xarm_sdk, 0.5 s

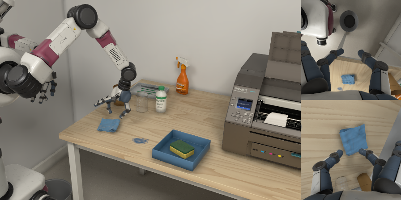R 517 -368 85, -5 29 -96, -17 94 29, 41, tips 0 -30 145, 23 103 129, 0 28 146, -23 103 129. L 455 -3 126, 0 0 -100, 99 15 0, 36, tips 0 28 145, 23 -103 129, 0 -26 147, -23 -102 129. Camera -677 -1152 807, 81 41 -42, 45 -89 2
right.set_servo_cartesian([517.4, -368.2, 85.2, 163.1, 0.1, -169.6])
right.set_gripper_position(275)
right.move_thumb(0.0, -30.2, 145.0)
right.move_index(23.0, 102.9, 128.7)
right.move_middle(0.0, 28.4, 146.4)
right.move_ring(-23.0, 102.8, 129.0)
left.set_servo_cartesian([455.3, -2.6, 126.2, -179.9, 0.0, 98.6])
left.set_gripper_position(240)
left.move_thumb(0.0, 27.6, 144.6)
left.move_index(23.0, -102.7, 129.0)
left.move_middle(0.0, -25.8, 147.1)
left.move_ring(-23.0, -102.1, 129.4)

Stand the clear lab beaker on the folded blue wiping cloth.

right.set_servo_cartesian([516.8, -366.2, 97.2, 168.3, -0.1, -169.8])
right.move_thumb(0.0, -30.0, 144.8)
right.move_middle(0.0, 28.3, 146.4)
right.move_ring(-23.0, 102.9, 129.3)
left.set_servo_cartesian([455.3, -2.5, 126.3, -179.9, 0.0, 98.6])
left.set_gripper_position(245)
left.move_index(23.0, -102.9, 129.4)
left.move_middle(0.0, -26.0, 147.1)
left.move_ring(-23.0, -101.9, 129.4)
